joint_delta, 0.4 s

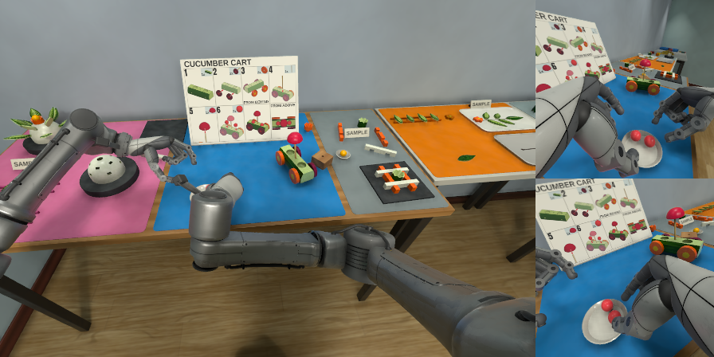R joints 46 10 -68 107 -9 -102 138, 599 104 57, 48 48 -73, 71 -70 0, 17, tips 15 27 134, 17 74 135, 7 47 81, -11 44 71. L joints 43 46 -25 85 110 -71 -8, 655 187 93, -40 -58 -71, -70 70 -17, 40, tips 13 -12 129, 16 -90 130, 7 -47 80, -11 -43 71. Torso joints 677. Base. Camera 137 -6 557, 71 -7 -70, -9 -100 0

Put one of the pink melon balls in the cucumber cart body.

R497487492448493540512499t500500500i500500500r500500500 L500500500500500500500501t500500500i500500501m500500500r500499500 B500500500
